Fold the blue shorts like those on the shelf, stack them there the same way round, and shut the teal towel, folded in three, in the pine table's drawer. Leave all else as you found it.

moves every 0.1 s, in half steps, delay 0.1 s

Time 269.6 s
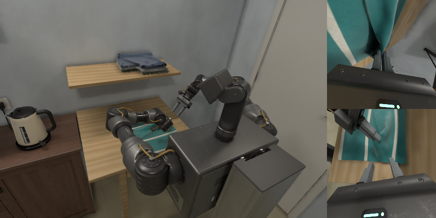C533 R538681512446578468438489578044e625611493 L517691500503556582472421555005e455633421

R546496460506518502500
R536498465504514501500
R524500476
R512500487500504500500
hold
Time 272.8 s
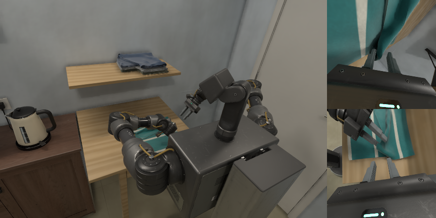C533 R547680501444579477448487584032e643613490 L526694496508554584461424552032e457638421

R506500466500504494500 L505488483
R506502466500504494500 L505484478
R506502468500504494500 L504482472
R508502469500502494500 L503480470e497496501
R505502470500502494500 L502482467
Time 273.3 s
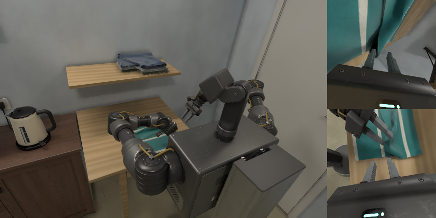C533 R549681494447582479450490586032e645612489 L527690492508554584461424552032e456638421

R505504470500502494500 L500484466
R503504470500502494500 L499488464494500500500
R503504471500502494500 L493492462487500500500
R503504471500502494500 L484494457479500500500
R502504473500504494500 L472494454475498499500e498450508
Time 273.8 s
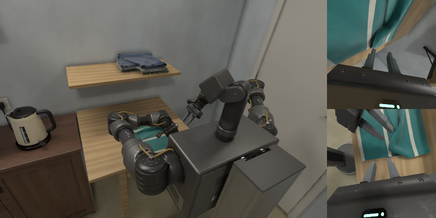C533 R551682487451585480451492587032e645611489 L526687483509558581461427556032e456638421

R502504473500504494500 L460494448471498499500e486414504
R501504475500504494500 L451496443469498499500e472394496
R501506477500502494500 L444498439469498499500e463396484
R499506477500502494500 L440498435469498499500e454418471
R498506479500502494500 L436498436469498499500e448444465
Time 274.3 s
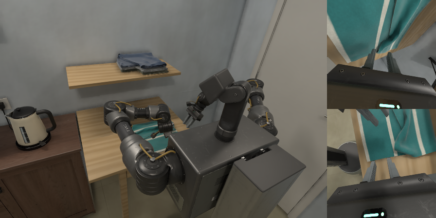C533 R551683481455587481453494588032e643610490 L517686470509574567459442570032e450618419

R498506479498502493500 L436498436470498497500e440464456
R498506480500502494500 L437498439471500497500
R498508480500502494500 L441498440471500497500
R497508482 L448498446470500497500
R497512482499500496500 L455500450470498497500
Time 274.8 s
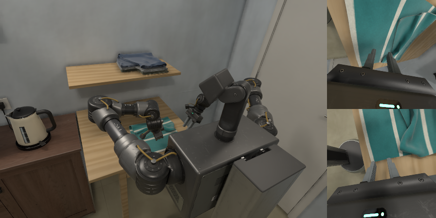C533 R551684476459589482454497589032e640610491 L503686455511587548457460581032e437611408

R497516482499498496500 L459504456474500496500
R495516484500498494500 L464508460476500495500
R495518484 L466514462477498493500
R493518483501500496500 L468520463477498493500
R494522486501500496500 L469524465479498493500
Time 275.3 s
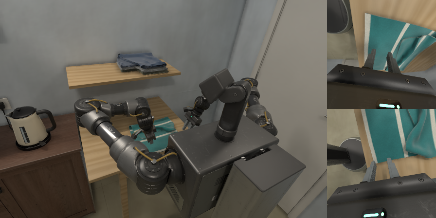C533 R550688472463591482453499588032e635611492 L494687444515594530455480587032e429612399

R493522487500500494500 L473526466480498492500
R493522487 L475528471481498492500
R491518489501498496500 L479528475481500494500
R494514492501498496500 L483522482485500495500
R497510495 L490516486490500497500
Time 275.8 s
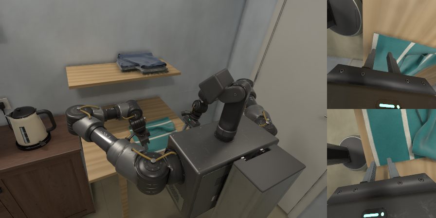C533 R548693469466592482453500588032e630613493 L488694437521597515453497588032e424617394

R499506497
L499502497498500499500
hold
L500500500
hold
